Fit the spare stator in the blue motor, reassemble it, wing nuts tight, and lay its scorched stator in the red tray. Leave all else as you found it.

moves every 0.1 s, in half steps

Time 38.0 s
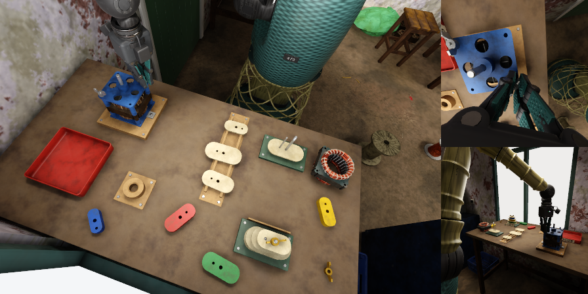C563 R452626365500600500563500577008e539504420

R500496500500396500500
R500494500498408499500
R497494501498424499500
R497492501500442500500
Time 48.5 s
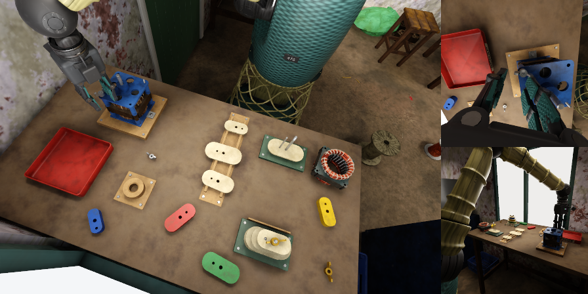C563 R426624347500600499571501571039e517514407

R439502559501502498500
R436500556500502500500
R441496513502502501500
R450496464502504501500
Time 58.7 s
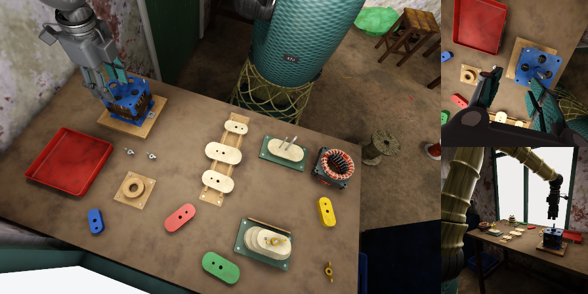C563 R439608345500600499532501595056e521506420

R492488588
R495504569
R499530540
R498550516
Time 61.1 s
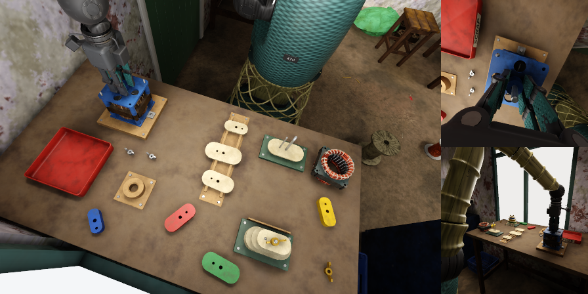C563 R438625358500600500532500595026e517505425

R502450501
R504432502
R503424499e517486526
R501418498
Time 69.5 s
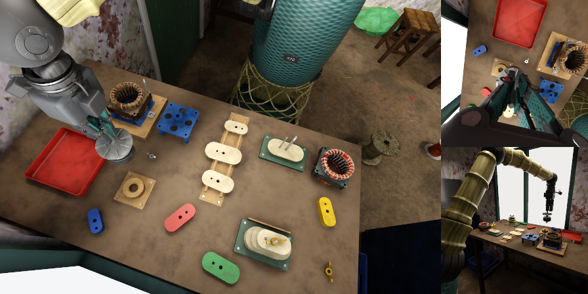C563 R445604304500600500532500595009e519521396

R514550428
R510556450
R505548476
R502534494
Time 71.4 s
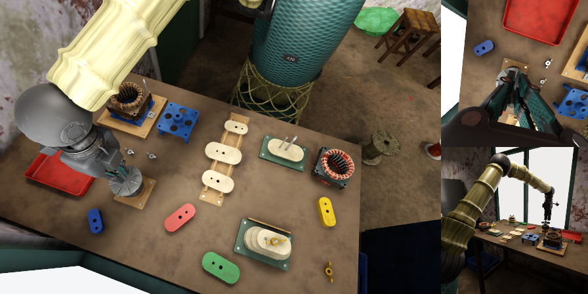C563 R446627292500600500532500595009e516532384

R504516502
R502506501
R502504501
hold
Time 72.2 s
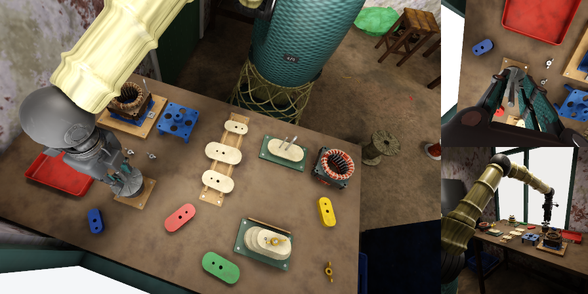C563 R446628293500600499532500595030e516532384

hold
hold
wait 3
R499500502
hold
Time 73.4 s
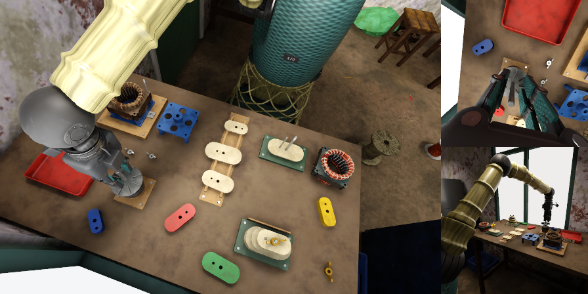C563 R446628293500600499532500595029e516532384

R500496500
R500478500
R502454501
R501432503
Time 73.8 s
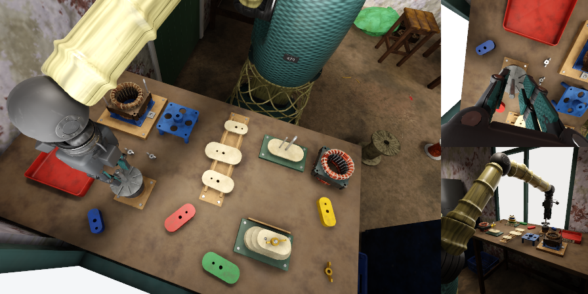C563 R446621293500600499532501595029e516531385

R500424506502500501540
R497442523502500501540
R496466542500500500540
R492488568500500500540
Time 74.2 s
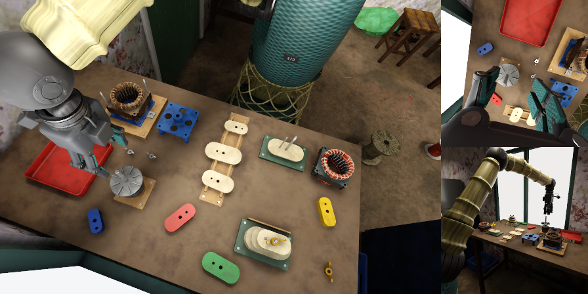C563 R445611299500600500532500595070e518526390

R489504586500500500540
R489512597500500500540
R488514603500500500531
R488512603
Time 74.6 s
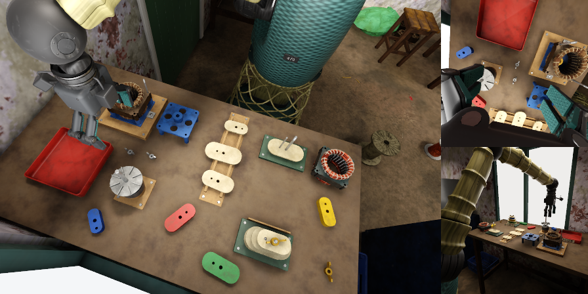C563 R443613321500600499532501595111e520516403

R486514602
R487514601
R487514601
R488512599
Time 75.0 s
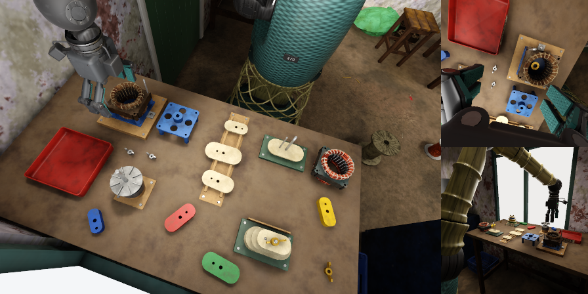C563 R440616340500600499532501595111e521508416

R488512594
R491520576
R496530552
R498546527
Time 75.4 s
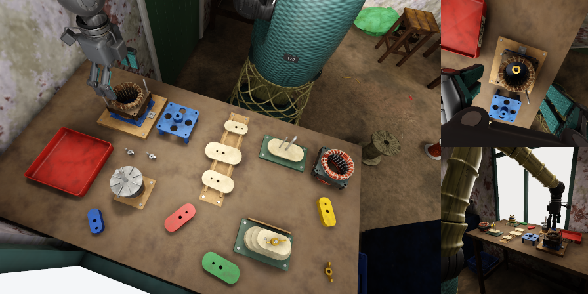C563 R438622358500600499532501595111e520504424

R498560510
R497566501e474516479
R500564500e472516478
R500560500e475516477
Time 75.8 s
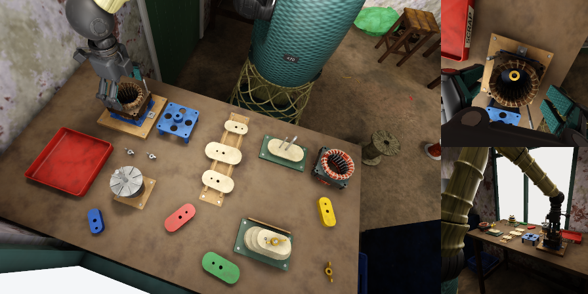C563 R438636358500600500532500595111e515507421

R502560501e477518476
R503552499e480516479
R501538498e484512485
R501518498e490506492
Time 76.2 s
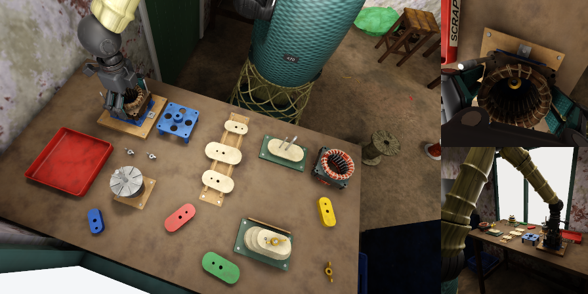C563 R438647358500600500532500595111e510510416

R502506501e496502498
hold
R502498501500500500460
R500498500500500500460
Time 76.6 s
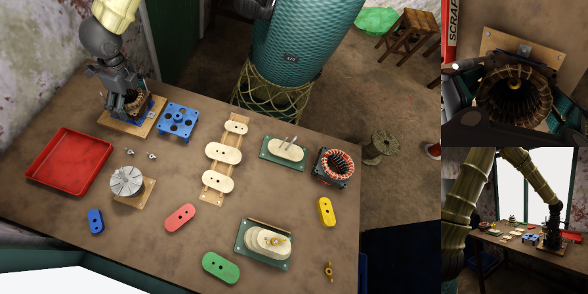C563 R438647358500600500532500595111e510510416

R500500500500500500460
R500500500500500500460
R500500500500500500490
R500500500500500500490
R500500500500500500490
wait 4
R500476500
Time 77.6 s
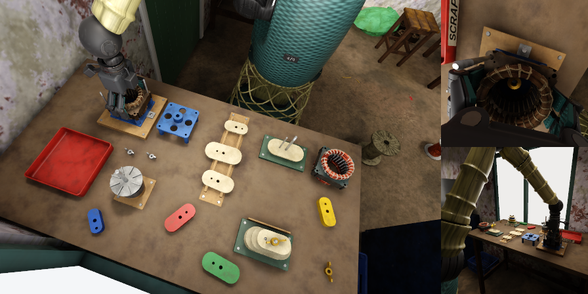C563 R438647358500600500531500595101e510510416

R500452500
R501426498
R503414499
R503414499
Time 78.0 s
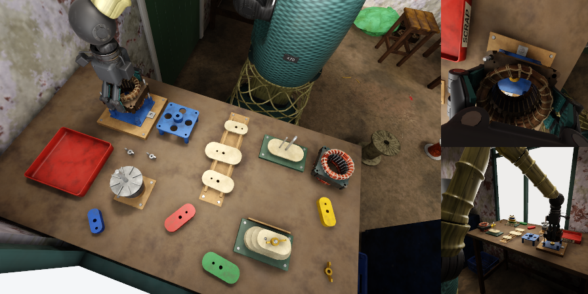C563 R438635358500600500532500595101e515507420

R500408500
R500410500
R498418495
R486446477
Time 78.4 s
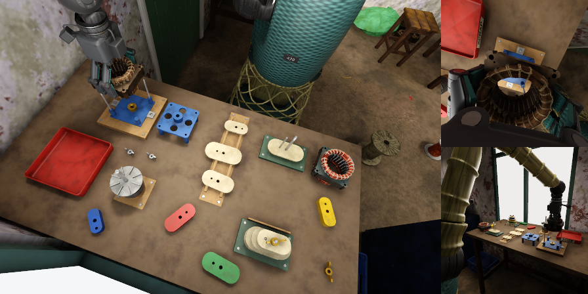C563 R438620358500600500532500595101e520504425

R468468457
R453484435
R443490423
R439492417
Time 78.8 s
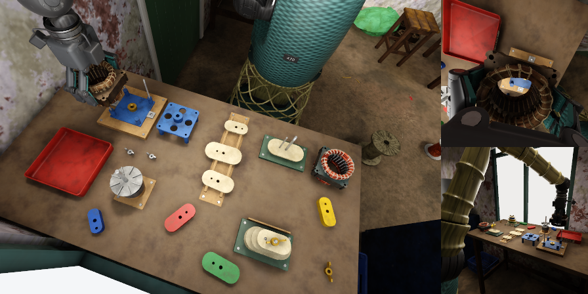C563 R428615345500600500532500595101e513509417

R437498416
R438510419
R441526422
R446542426
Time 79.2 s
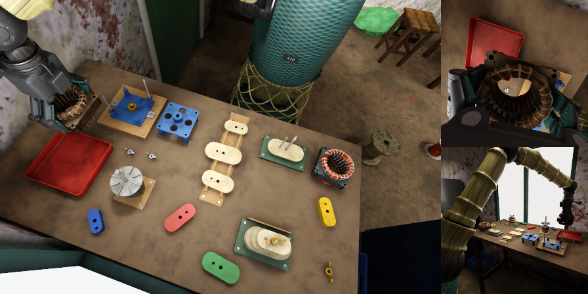C563 R414619327501600500532499595101e500522403

R450556432
R457562441
R464564451
R479566468
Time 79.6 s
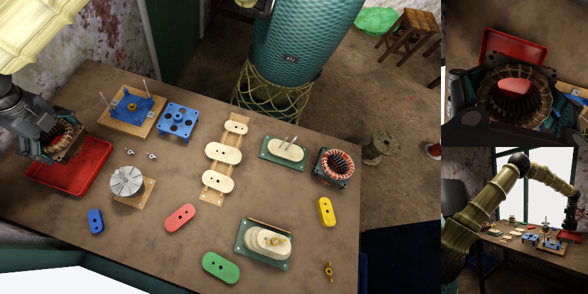C563 R404635314500600500532499595101e488537391

R493564486
R503552499
R506538502
R504530502
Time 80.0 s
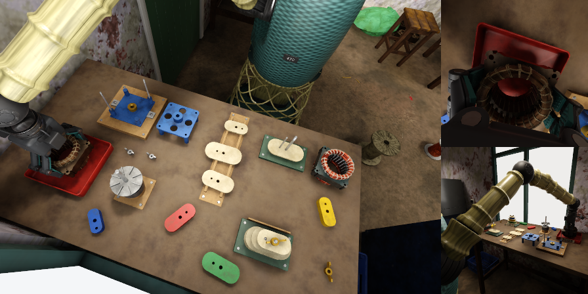C563 R402649312500600500532500595101e485544387

R503524503
R501510503
hold
R502498501
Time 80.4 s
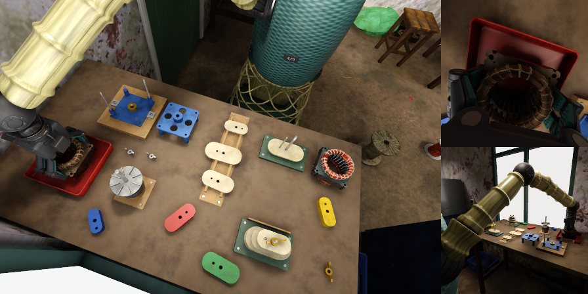C563 R403653312500600500532500595101e484545386

hold
R502506501500500500511
R502502501
R502498501
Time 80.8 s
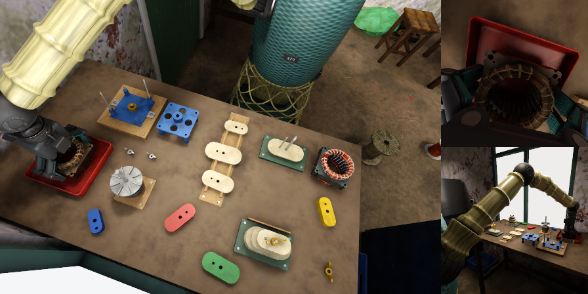C563 R403653312500600500532500595112e484545386

hold
hold
hold
R500476500
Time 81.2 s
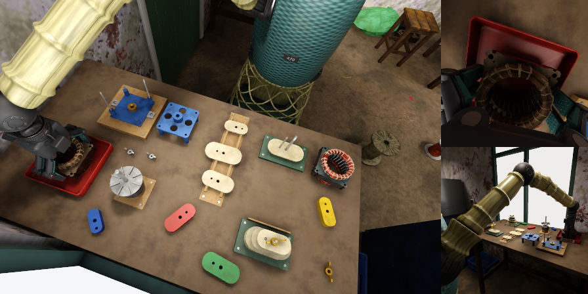C563 R403653312500600500532500595112e484545386

R502448501
R506418500
R517406500500496500500
R541410500500490500500
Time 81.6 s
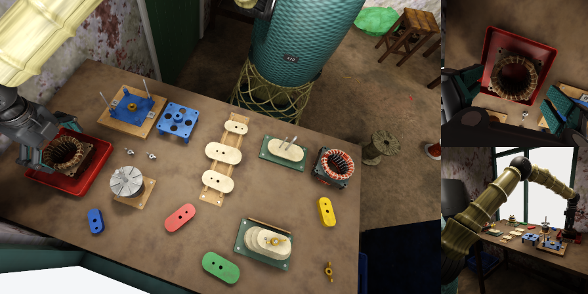C563 R405635312500600499530501595112e488539390

R567422499500486500500
R584432500500484500500
R591440500502482501500
R592446501503482499500
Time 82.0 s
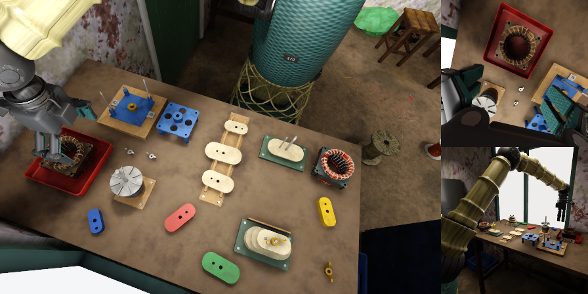C563 R421622312499600499519501598112e500527396

R595450500501482498500
R599456501501480498500
R604466499501478498500
R607482496500478500500
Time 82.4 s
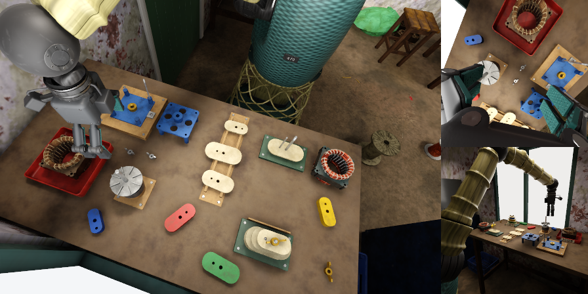C563 R446612312500600499502501600112e514518402

R609494497500478500500
R610500500501478498500
R608502501501478498500
R606504500501480498500
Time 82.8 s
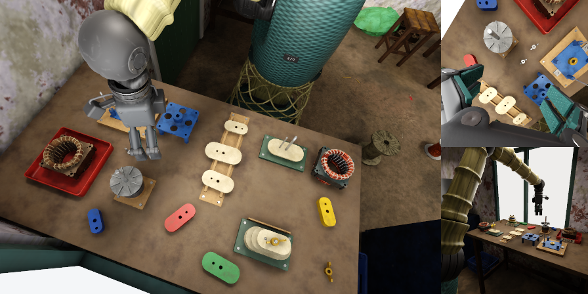C563 R469613312500600499485501599112e528512407

R608504501503478499500
R608504499501478498500
R607504498501478498500e541486521
R607506498500478500500e539488520
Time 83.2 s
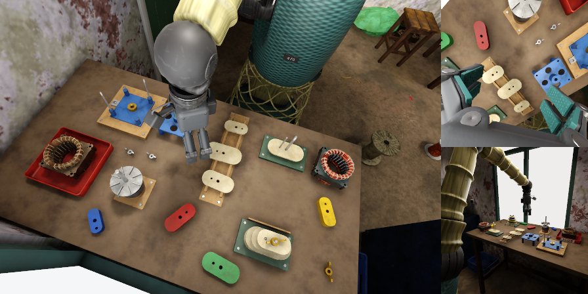C563 R493614311500600500468500595112e539509411

R608506499500478500500e544490520
R608506499501478498500e545494516
R607504498501478498500e520492519
R608506501501478498500e502490520
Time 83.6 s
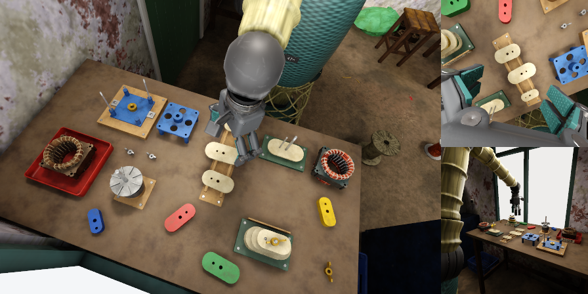C563 R517615311499600500453500588112e548507415

R606506500501480498500e492490519
R608504499501478498500e490492513
R608506499501478498500e486494507
R608506499499478497500e488498504
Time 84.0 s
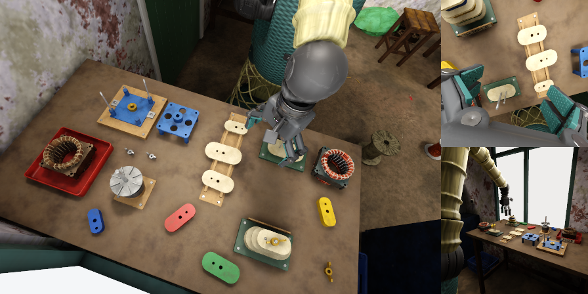C563 R541616311499600500439499579112e547505418

R607506498499478497500e486502498
R607506498501478498500e489504491
R607506498501478498500e487506484
R608506499501478498500e490508481
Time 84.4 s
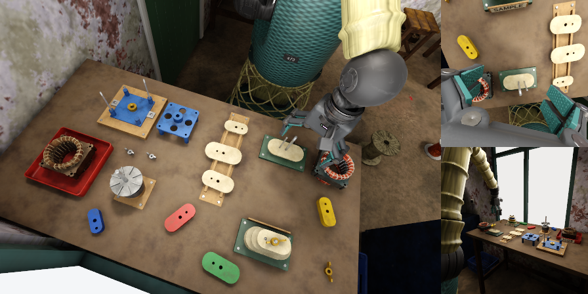C563 R565617310500600500426500567112e546506417

R608506501501478498500e506510481
R607506498501478498500e500514474
R608506499500478500500e499518470
R600506498499480497500e495520465
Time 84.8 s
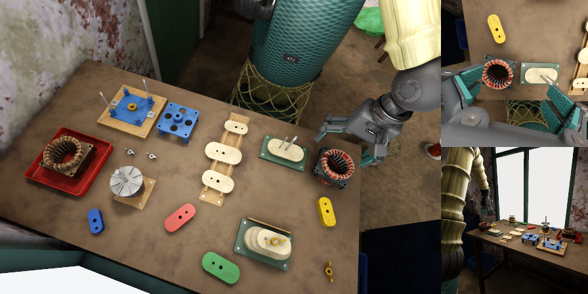C563 R588619310499600500416499554112e547509411

R593506499499482497500e503518467
R571504501501486498500e510514476
R549502501501490498500e501512481
R523500501e492508488
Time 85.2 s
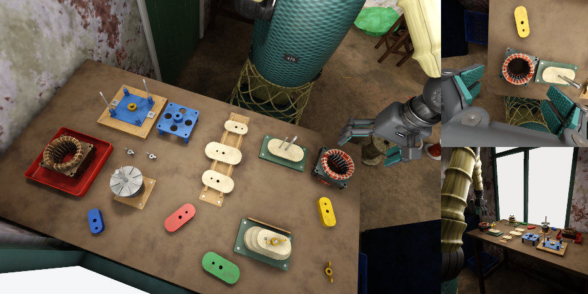C563 R603619310500600500411500546112e548512405

R504500500e491502494
Re496500498
hold
hold
hold
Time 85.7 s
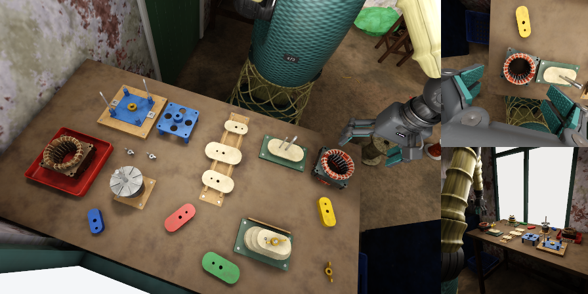C563 R602619310501600500411500546112e548512405

R499500497
hold
hold
R500498500
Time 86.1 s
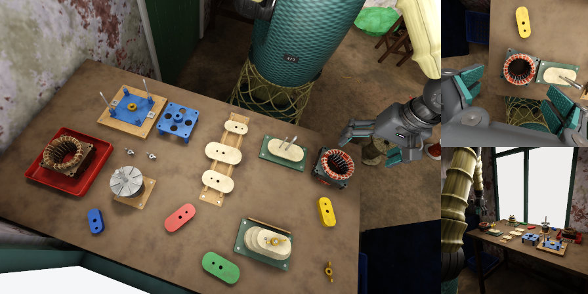C563 R602619310501600500411500546112e548513404

hold
hold
R488514497500502500500
R476530495499504502500
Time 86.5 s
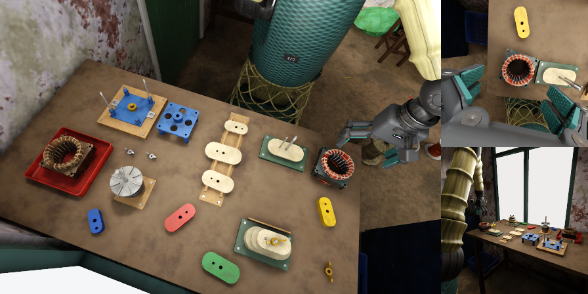C563 R601621309500600500412500547112e547513404

R480540496500504500500
R491544501500502500500
R497548501
R500550500e504514480
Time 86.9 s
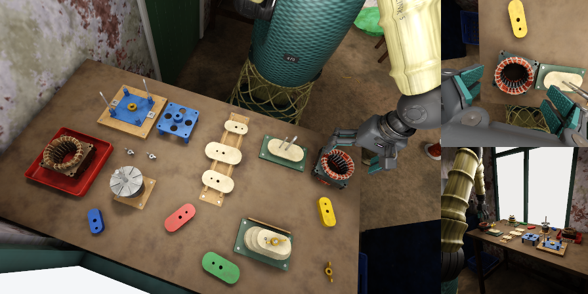C563 R599631309500600500412500548112e548515401

R502548501e502516479
R502548501
R500548500
R500548500
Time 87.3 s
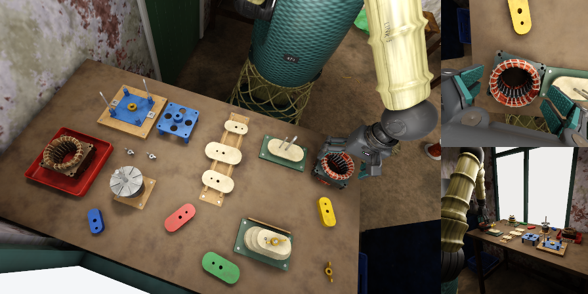C563 R599642309500600500412500548112e549518397

R498546499
R499546502
R501542503
R502536501
